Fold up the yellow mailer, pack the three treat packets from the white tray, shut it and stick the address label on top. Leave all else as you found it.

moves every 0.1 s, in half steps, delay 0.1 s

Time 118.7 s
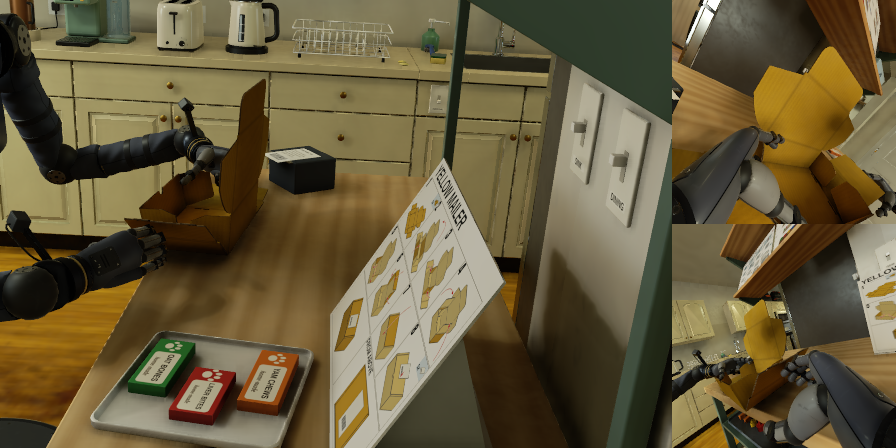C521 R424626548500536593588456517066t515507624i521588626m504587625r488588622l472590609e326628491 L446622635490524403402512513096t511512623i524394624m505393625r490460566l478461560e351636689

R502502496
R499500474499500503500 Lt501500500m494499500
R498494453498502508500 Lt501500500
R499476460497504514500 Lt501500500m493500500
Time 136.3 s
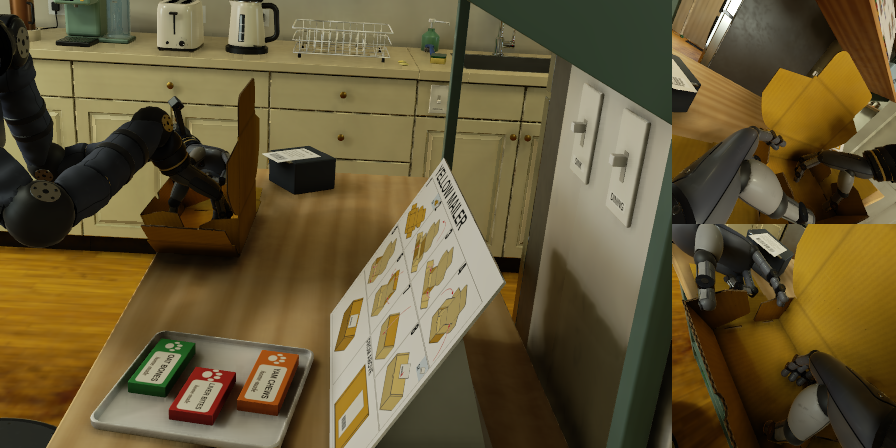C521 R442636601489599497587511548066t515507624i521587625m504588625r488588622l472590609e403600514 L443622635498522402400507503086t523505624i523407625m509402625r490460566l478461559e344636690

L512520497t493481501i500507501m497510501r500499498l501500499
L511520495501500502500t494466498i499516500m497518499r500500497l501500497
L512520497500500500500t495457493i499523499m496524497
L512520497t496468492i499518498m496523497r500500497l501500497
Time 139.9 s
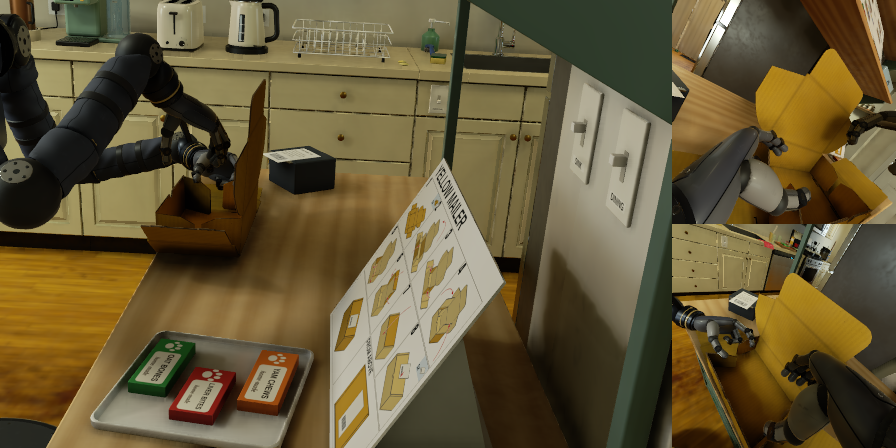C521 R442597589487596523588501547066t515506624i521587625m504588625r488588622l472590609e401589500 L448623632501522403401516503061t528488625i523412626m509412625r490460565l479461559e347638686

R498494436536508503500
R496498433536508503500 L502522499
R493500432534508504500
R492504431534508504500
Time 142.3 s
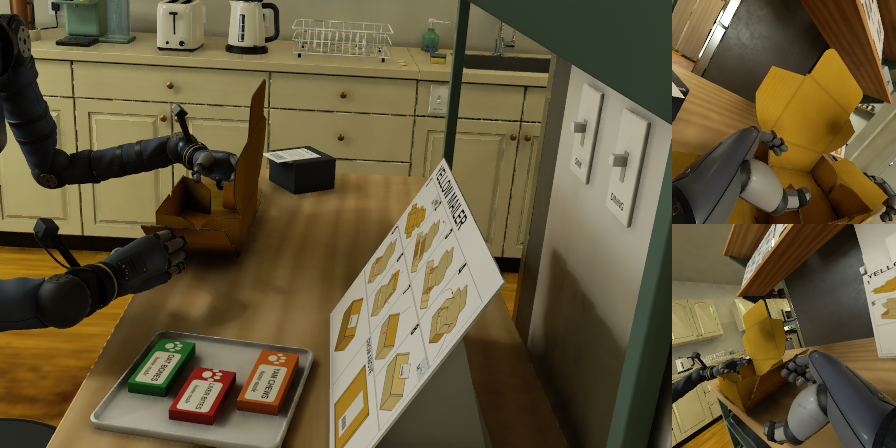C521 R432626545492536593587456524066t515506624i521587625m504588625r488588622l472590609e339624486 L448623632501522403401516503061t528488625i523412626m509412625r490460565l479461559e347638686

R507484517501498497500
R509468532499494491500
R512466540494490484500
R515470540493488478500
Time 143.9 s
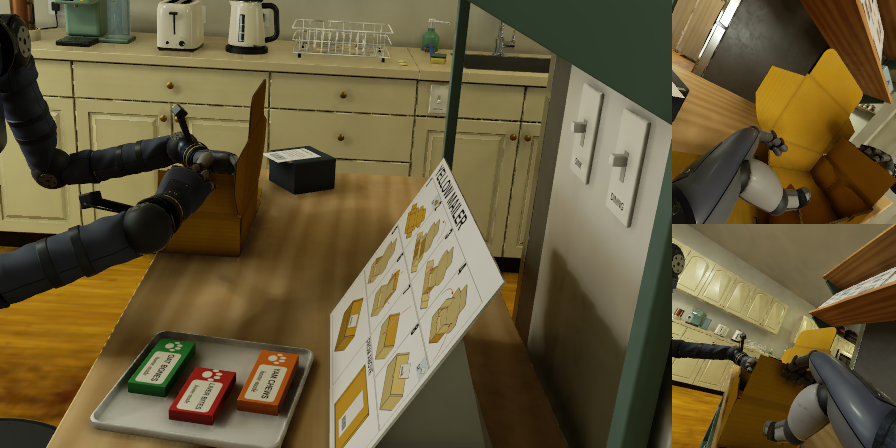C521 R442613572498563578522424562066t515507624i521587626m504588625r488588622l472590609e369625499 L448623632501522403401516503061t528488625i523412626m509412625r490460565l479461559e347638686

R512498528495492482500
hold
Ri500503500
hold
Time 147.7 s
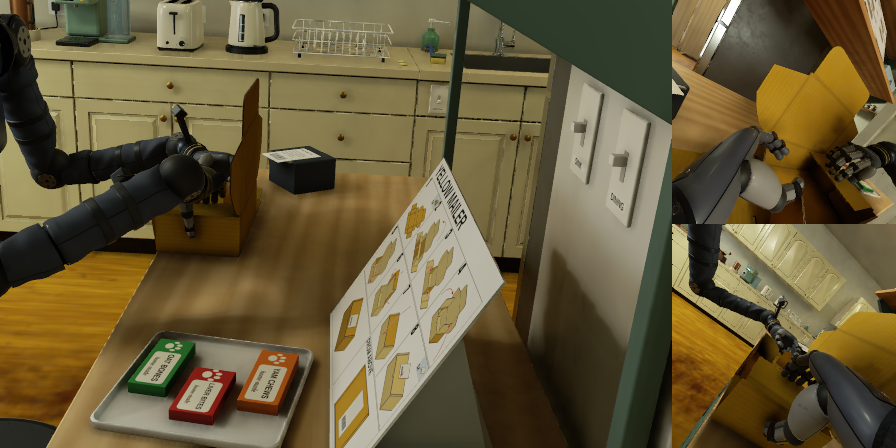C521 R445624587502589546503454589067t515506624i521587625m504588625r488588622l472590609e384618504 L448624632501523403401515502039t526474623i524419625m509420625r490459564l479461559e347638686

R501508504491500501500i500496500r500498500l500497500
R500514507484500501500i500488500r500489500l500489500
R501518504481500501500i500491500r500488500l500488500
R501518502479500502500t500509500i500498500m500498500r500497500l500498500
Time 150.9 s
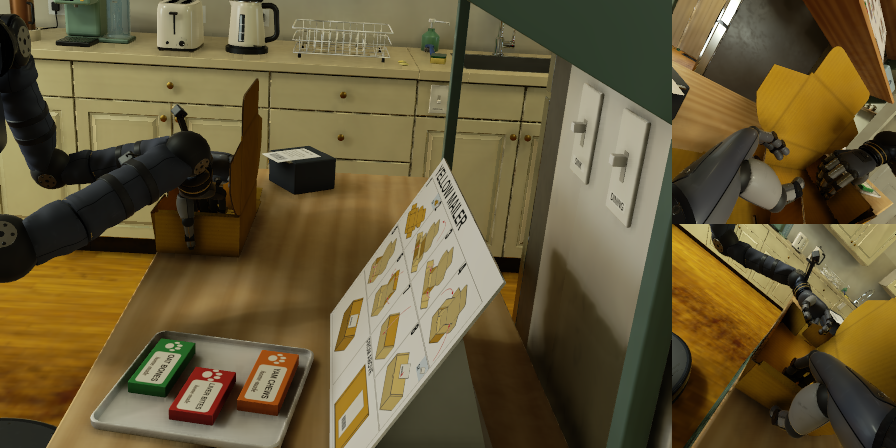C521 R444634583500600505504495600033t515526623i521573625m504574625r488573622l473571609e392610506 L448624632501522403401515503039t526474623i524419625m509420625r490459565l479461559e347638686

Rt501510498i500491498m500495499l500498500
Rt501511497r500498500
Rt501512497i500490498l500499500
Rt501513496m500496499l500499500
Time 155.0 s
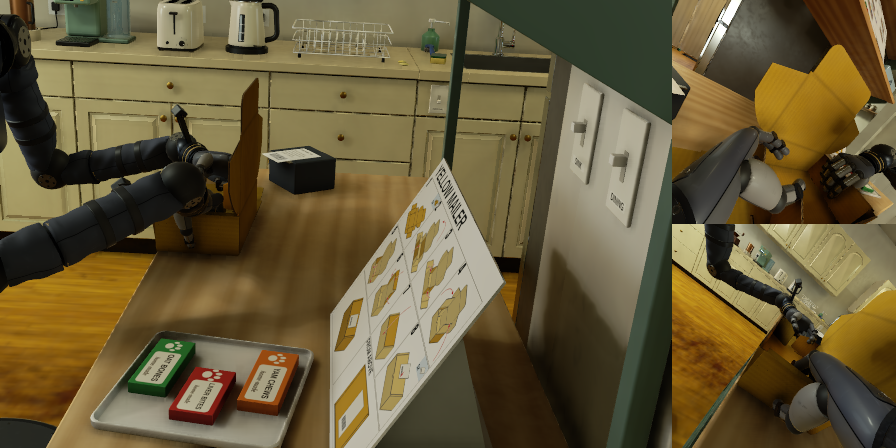C521 R444634582500595531503469595018t516535622i521567626m504567626r488567622l472566610e384616502 L448624632501522403401515502042t527476623i524419625m509419625r490459565l479461559e347638686

hold
R504498499488502501500
R504496502476502499500
R505496504469502501500
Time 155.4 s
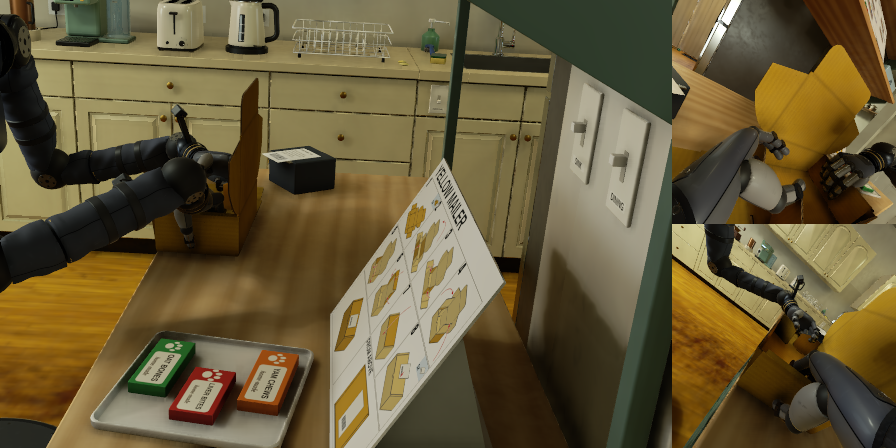C521 R444634582500597525503475597018t516534623i522567626m504567625r488567621l473565610e385615502 L448624632501522403401515502042t527476623i524419625m509419625r490459565l479461559e347638686

R504498502469502501500
R506500501469502501500
R504502499472502502500t501530486i498479492m500492497
R505502497481502501500
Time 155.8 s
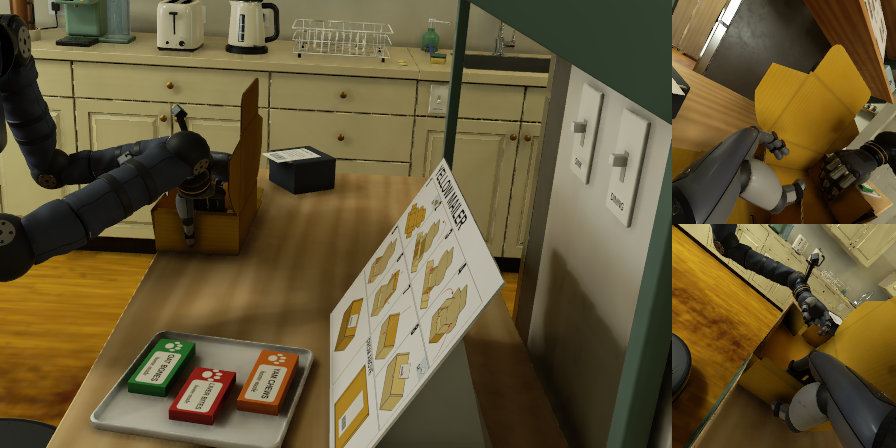C521 R444634583500600502503498600018t516533623i522565625m504565624r488564621l473561609e393608505 L448624632501522403401515502042t527476623i524419625m509419625r490459565l479461559e347638686

R504502495493500500500t502531485m500493498r500497499l501500500
R504502492506500501500
R506504491514500500500
R505504489519502499500
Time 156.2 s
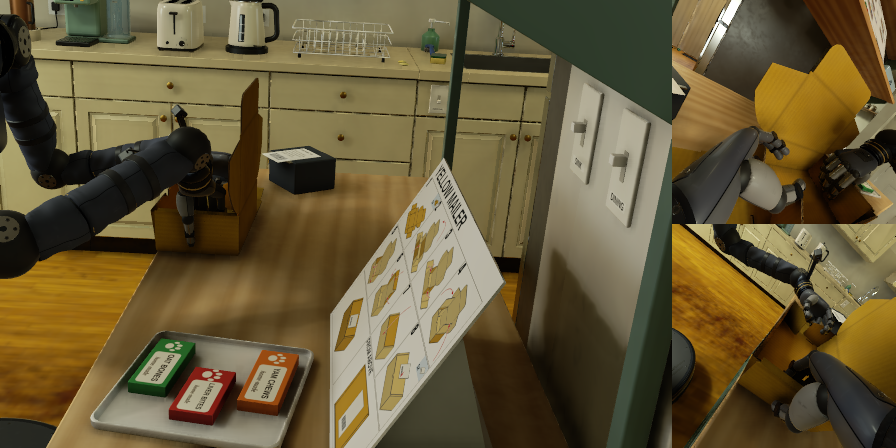C521 R444633583500600506503494600017t516533623i522565625m504566625r488565620l474562609e392609505 L448624632501522403401515502042t527476623i524419625m509419625r490459565l479461559e347638686

R503502491521502498500
R504502492522500500500t502530486l500498499
R504502492522500500500
R504502492521502498500
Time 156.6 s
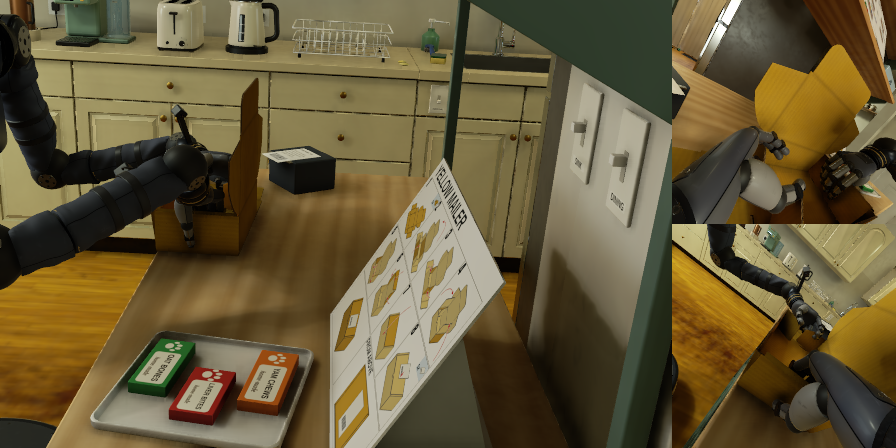C521 R444634582500597522503478597017t516534623i522566626m504566625r488566621l473564609e387613502 L448624632501522403401515503042t527476623i524419625m509419625r490459565l479461559e347638686

R506500494519502499500
R506500494517502501500t502528487m501491496r501494498l500496499
R504500495516502499500
R505498497
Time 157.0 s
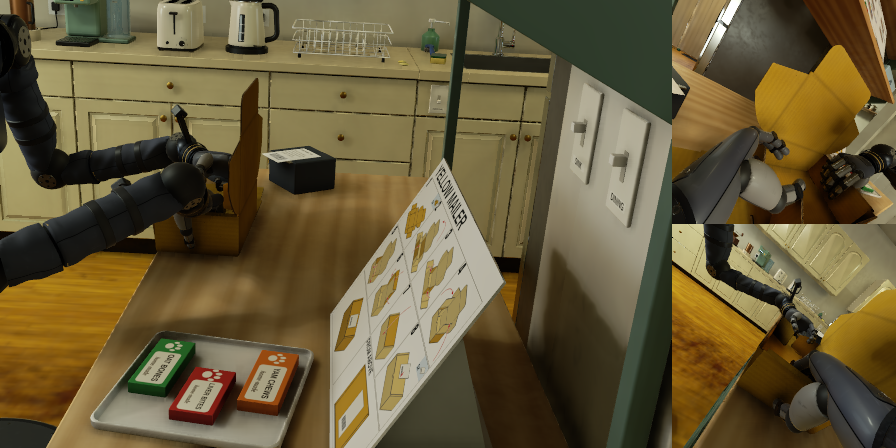C521 R444634582501594534503466594016t516535622i522566626m504567626r488567621l473567609e383616501 L448624632501522403401515503042t527476623i524419625m509419625r490459565l479461559e347638686

Rt501526488i498477491
hold
hold
L502508503t491513501i500498500m498498500
L501494504t490522502i500489501m499488501r500500501l500500501
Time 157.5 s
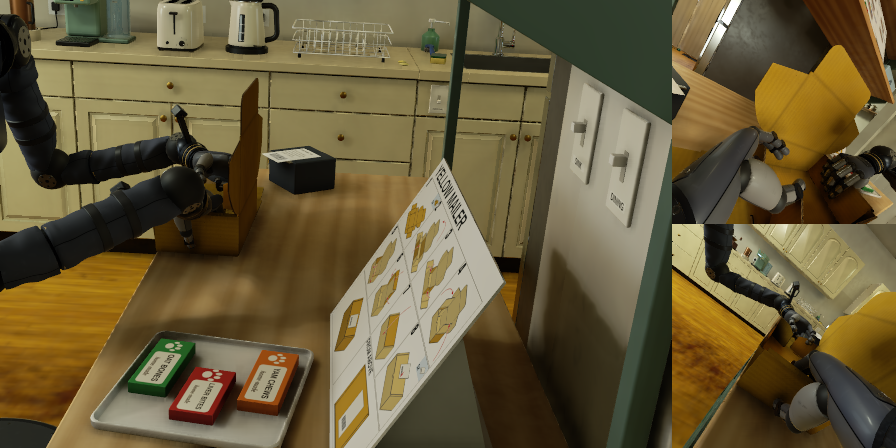C521 R444634582500594534503466594016t515535622i521566626m504567626r488567621l473567609e383616501 L448624632501522403401515502042t526476623i524419625m509419625r490459565l479461559e347638686

L502482506t491531501i500479500m499478500
L501476509t492527500i500479498m499477499r500500501
L498476511t490527496m498485499
L499480513499502503500t492519494
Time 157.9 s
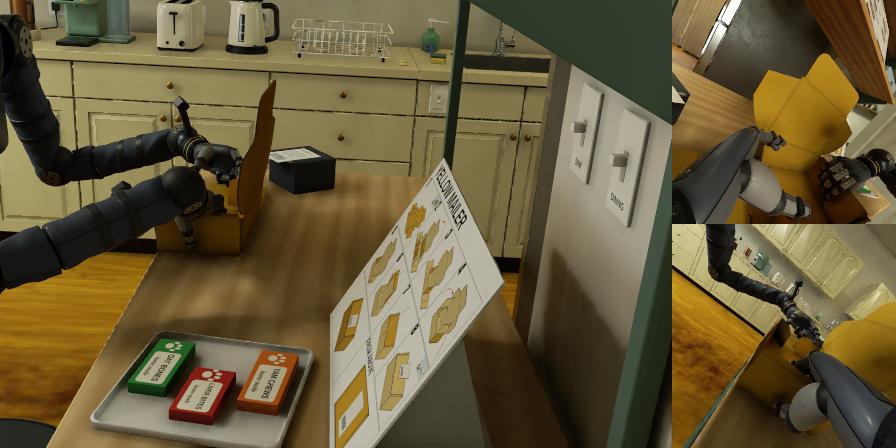C521 R445634582501594534503466594016t516535622i521566626m504566625r488565621l473564609e383616501 L448619634500523403401513503096t518507625i524396625m507395625r490459566l479461559e348636689

L496486515t494513495i500498500
L491490516501504504500t496509496
L492494510t498506497
L498498504
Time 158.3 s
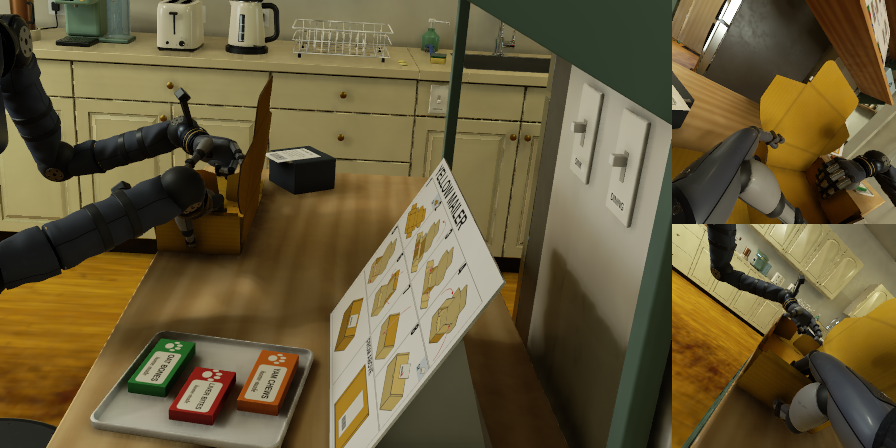C521 R445634582501594535503465594016t515535622i521565626m504566625r488566621l473566609e383616501 L447617637498523403401510505096t513516621i524394624m506393625r490459566l479461559e348635691

L500508500t500503499
L500514500t500502499
L498518501t500501500
Rt503526489i499479492m500492497 L499520498t499500500
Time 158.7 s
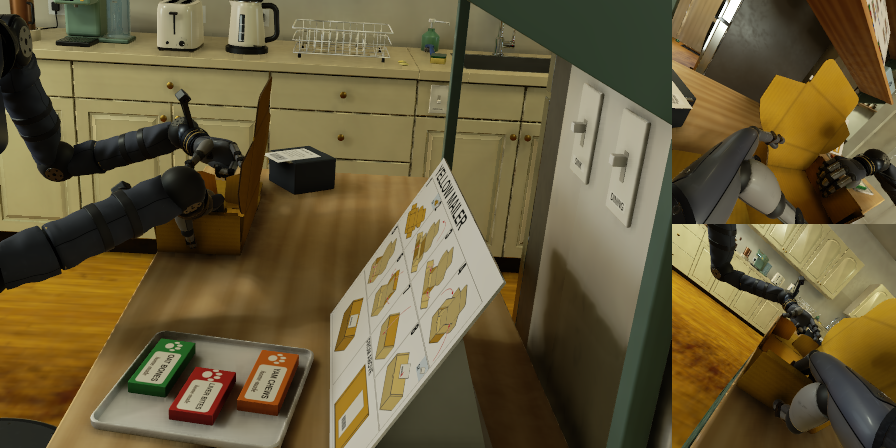C521 R445634582501594534503466594016t515535622i521565626m504566625r488566621l473566609e383616501 L447619637497523403401510505096t514517621i524394624m506393625r490459566l479461559e348635691

L499520498t500499500
L499520498
L499524498t497499500m500501500
L499528498t494500500
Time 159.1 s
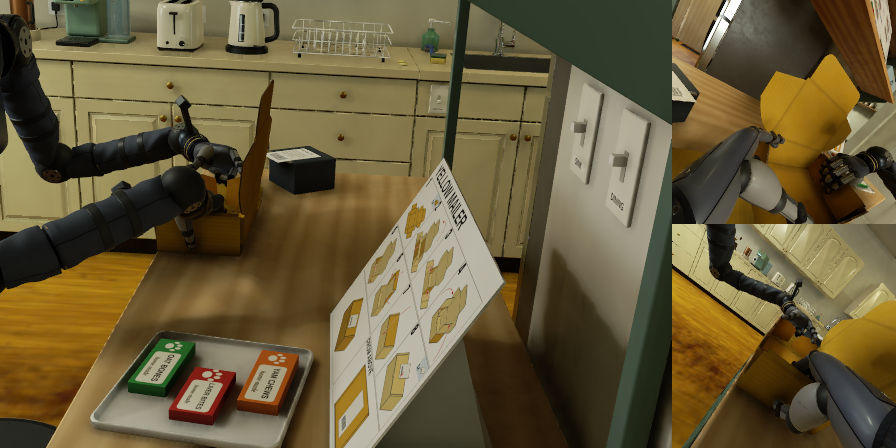C521 R445634582501594534503466594016t515535622i520565625m504566625r488566621l472566609e383616501 L447622637497522403401510505096t522514623i524394624m508392625r490459566l479461559e347636690

L499524498t490500500m497502500
Lt487501499m496502500
Lt485502499
Lt483502499m495501501
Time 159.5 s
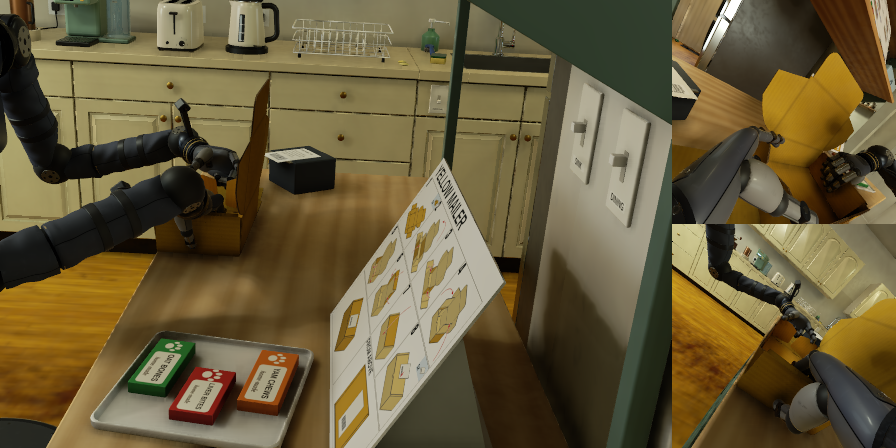C521 R444634582501594534503466594016t515534622i520565625m504566625r488566621l472566609e383616501 L446623637497522403401510505096t525512623i524394624m510394625r490459566l479461559e347636690

Lt481502498
Rt502520493i500484495m500494498r500496499l501496499 Lt484497500i500504501m494506501
R501496504500504500500t501507498i500494498m500498499r500499500l500499500 Lt489491501m496505500
R499494510494506499500t500499500i500501500m500501500r500501500l500501500 L501520497t490491501i500506501m496505500
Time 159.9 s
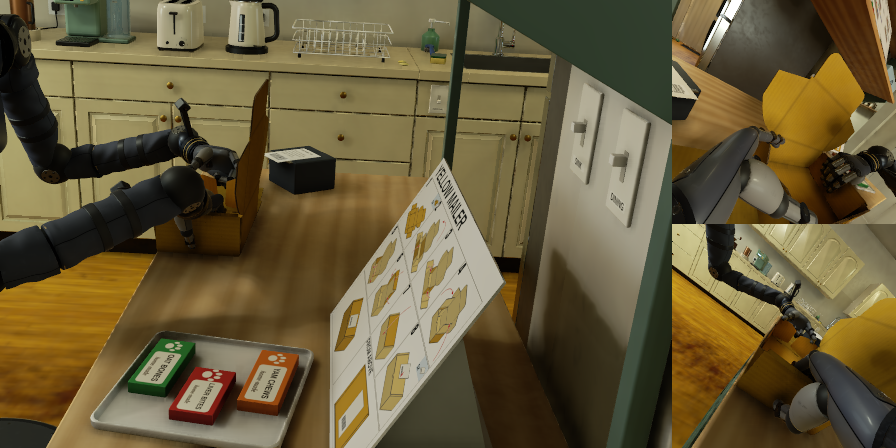C521 R444634582501594534504466594018t515533623i520565626m504566625r488566621l472566609e383616501 L446623637497522403401510505096t525510624i524398625m510397625r490459566l479461559e347636690

R502496513488504501500t500499500i500502500m500502500r500502500l500502500 L499520498t490493501i500506500m496505500
R502500513484502501500t501501499i500503500m500503500r500503500l500503500 Lt490497500i500503500m496501500
R502502513482500502500r500502500 L503518501t490484502i500506501m496509501r500500499l500500499
R502504511482500502500 L502520499t491471501i499512502m496515501r500500497l501500497
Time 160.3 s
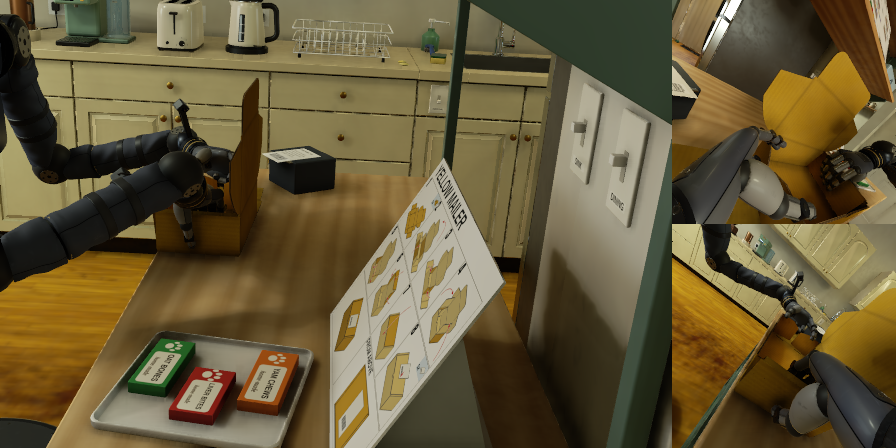C521 R444633584501597523505477597028t514526624i520569626m504569625r488569621l472569609e387614502 L446623637497523403401511505085t527501625i524403626m510400625r490459566l478461559e346636690

R504504509482500502500t501507498r500498500 Lt491471499i499513501m496516500
R503504508481500501500t501508498 Lt491488499i500507500m496512500r500500497
R501506509481500501500t501503500i501497500m500499500r499495500l500496500 Lt491505500i500499499m496507500r500500497l501500498
R501504509482500502500t501507499i501495499m500498499r499500500 Lt491513501i500494500m496503501l500500498
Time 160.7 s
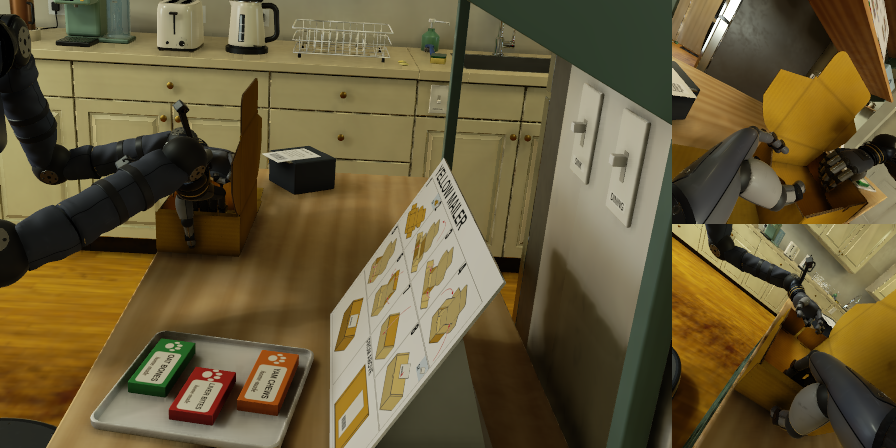C521 R444634584501600509506491599029t514525624i520569626m504569625r488567621l472569609e391611504 L446623637498523403401512505053t525479625i523415627m511406625r490460562l479461556e346636689

R502504506t502513498i501493498m500496499r500499500 Lt491515501i500494500m496502501r500500497l500500498
R502504503496500501500t502514497i500494498r500499500 Lt491515500i500495500m496501501l500500498
Rt501513498i500496499r500499500 Lt490514499i500496499m496501500r500499498l500499498
R501502504t501509498i500499500m500501500 Lt490512499m496500500r500499500l500499499
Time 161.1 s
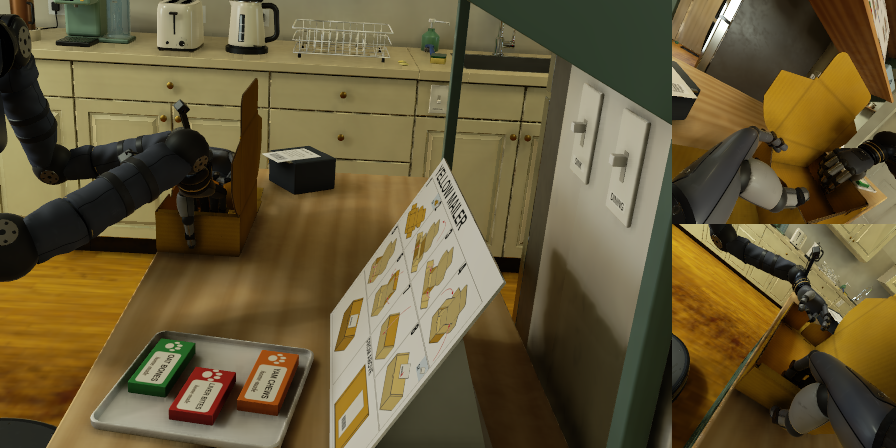C521 R445634584500600504506496600024t515527624i521564624m504566624r487566621l472565609e393609505 L446623637498523403401511505068t526489626i523408626m511405625r490459559l479460553e346636689

Rt500506498r500499500 Lt489510499i500497499r500499501l500499501
Rt500504499i500501500 Lt489509499r500500503l500500502
Rt500503499i500501500m500501500 Ll500501503
Rt500503500i500502501 Lt488507499i500499500r500501503
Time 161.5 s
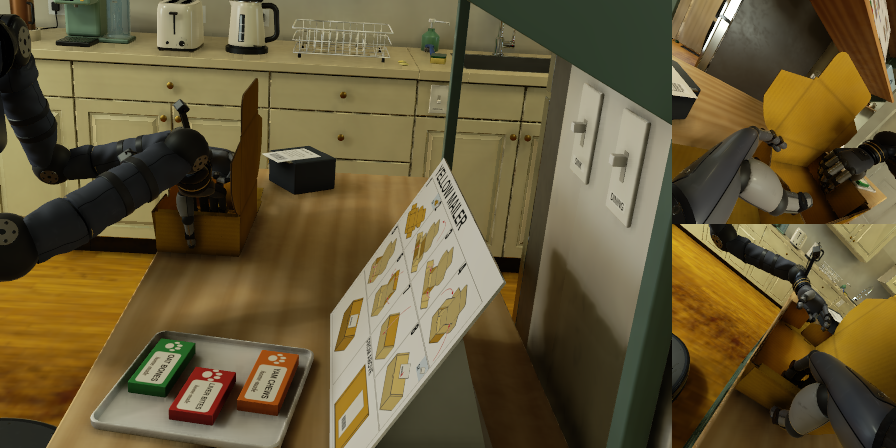C521 R445634584500600504506496600026t515525624i521566625m504567624r487565621l472565609e393609505 L446623637498523403401511505074t527494625i523406626m511403625r490459561l478460555e346636690

Ri500501500 Lt488507499m496501500l501501502
Rt501506499i500499500 Lr500500502
Ll500500501
Rt501506499 Ll500500501
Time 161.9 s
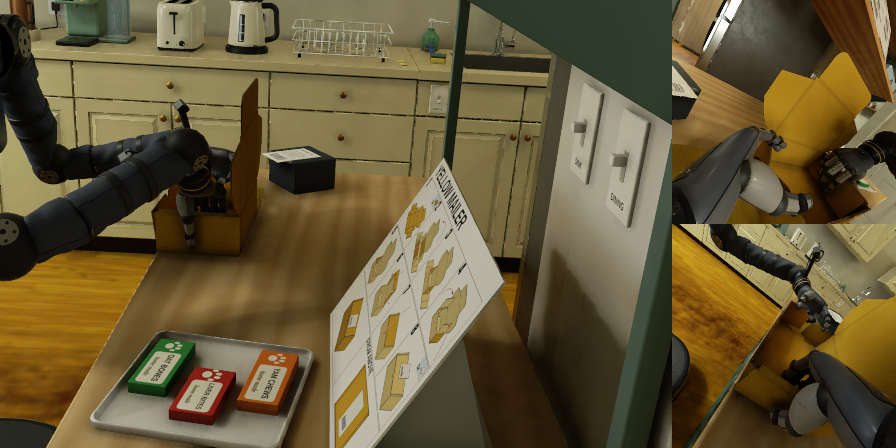C521 R444634584500600504506496600028t514524624i521567625m504568624r487565621l472565609e393609505 L446623637498523403401511505076t527495625i524405626m511403625r490459563l479461557e346636690

Lt489497500i500507500m496509501
Rt501505499 Lt489492499i500510500m496511500r499500498l500499499
Lt489491499m496511500r500500497l501499497
L500520500
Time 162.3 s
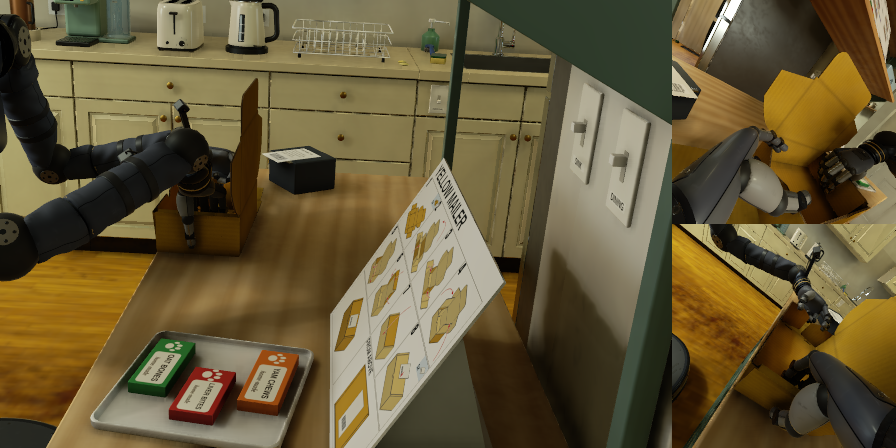C521 R444634584500600504506496600028t515524624i521566625m504568624r487565621l472565609e393609505 L446623637498523403401511505064t526488625i524413626m511406625r490459563l478460557e346636690

L500520500t490502500i499500500m495507501r500500497l501499498
L499520498t490507501i500498500m495505501r500500497l500500498
Lt490509501r499499498l500499498
Lt490509500i501498500m495504500r500499500l499500500
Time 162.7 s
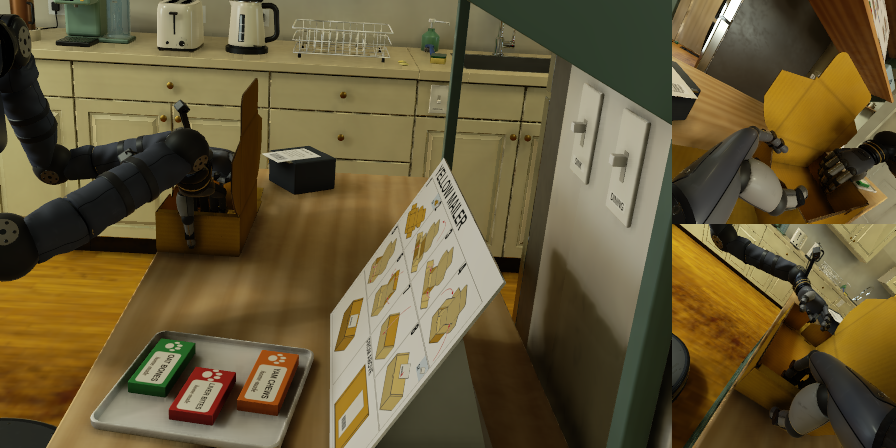C521 R444634584500600504506496600028t515524624i521566625m504568624r487565621l472565609e393609505 L446623637498522403401512505061t525486625i523413626m511407625r490459559l479460553e347636689

Li500498500r500500502l500500502
Lt490508500r500500503
Lm496504501l501501502
Li500499500m496503501r500500502l501501502
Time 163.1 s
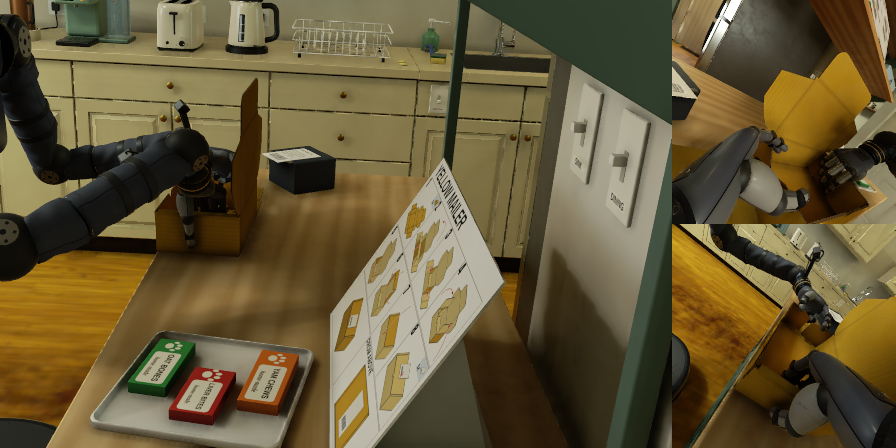C521 R444634584500600504506496600028t515524624i521566625m504568624r487565621l472565609e393609505 L446623637498522403401511505064t526489625i523411626m511407625r490459561l478460555e347636689

Lr500501502
Lt489506499l500500502
Lr500500502
hold
Lr500500501
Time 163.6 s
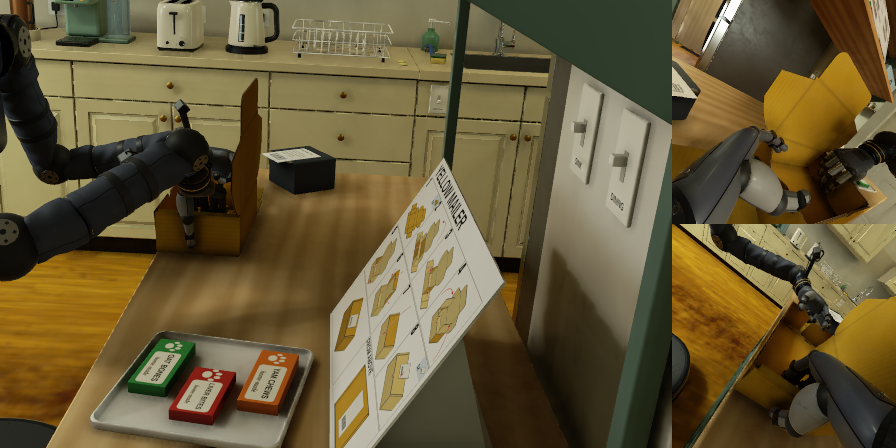C521 R444634584500600504506496600028t515524624i521566625m504568624r487565621l472565609e393609505 L446623637498522403401511505066t526490625i524411626m511406625r490460564l479460558e347636689

hold
Rt501513497i500495499m500498500r500498500 Lt489499500i500504500m495509500
R503502498t502526492i500488497m500495499r500497499 Lt490494500i500506500m495511500r500500498l500500498
R504502495t504538484i499482493m501491497r501495499 Lt490493500i500507500m496512500r500500497
